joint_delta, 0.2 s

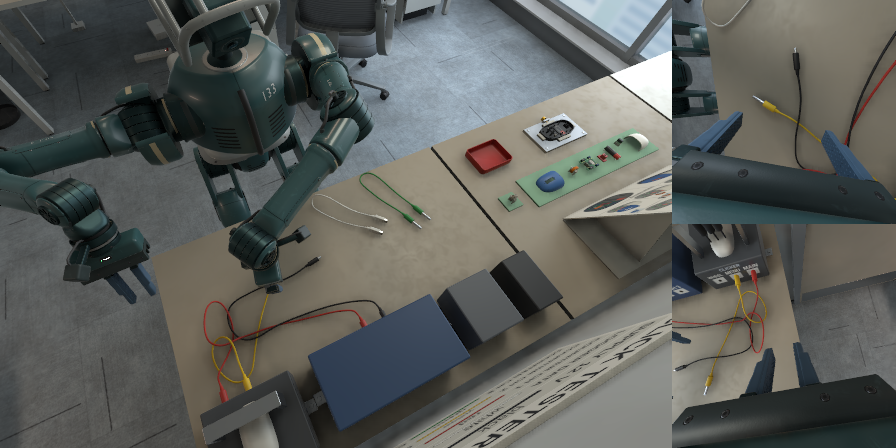R joints 145 77 -122 124 -87 83 45, 416 -331 183, 44 0 -90, 0 -100 -1, 27. L joints 113 -11 -113 59 -46 92 138, 434 -83 105, -25 9 -96, 94 -21 -26, 110. Torso joints 263. Base. Camera 769 -85 813, -44 21 -87, 44 90 0

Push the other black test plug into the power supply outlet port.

L489485509475421557575500
